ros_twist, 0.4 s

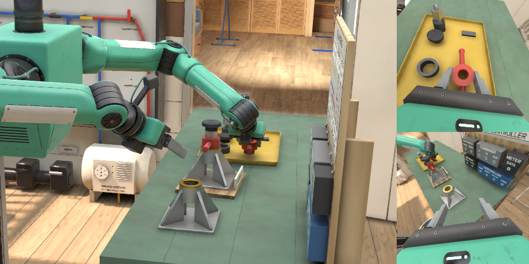R 447 -308 1134, 46 67 -58, 82 -57 0, 78. L 627 461 922, 11 75 -65, 99 -15 0, 51. Camera 616 -1631 1559, -7 96 -28, 100 9 3

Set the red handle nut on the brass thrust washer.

right_twist: {linear: {x: 0.000, y: 0.001, z: 0.000}, angular: {x: 0.00, y: 0.00, z: 0.00}}
right_gripper: {position: 0.078}
left_twist: {linear: {x: -0.016, y: -0.053, z: 0.208}, angular: {x: -0.01, y: 0.00, z: -0.49}}
left_gripper: {position: 0.039}
